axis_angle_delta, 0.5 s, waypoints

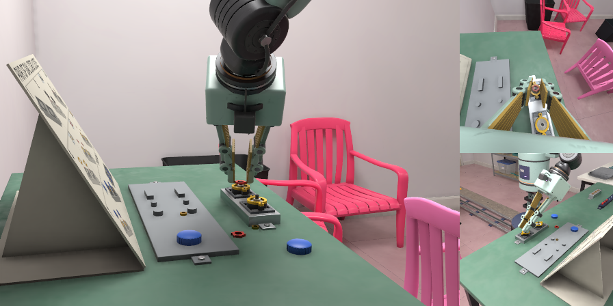R 824 663 65, 61 -18 -77, -29 -96 0, 22. Camera -75 957 293, 94 -28 -21, -29 -96 2

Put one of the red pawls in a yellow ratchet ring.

position: -0.2 0.0 -0.3; gripper: 0.0
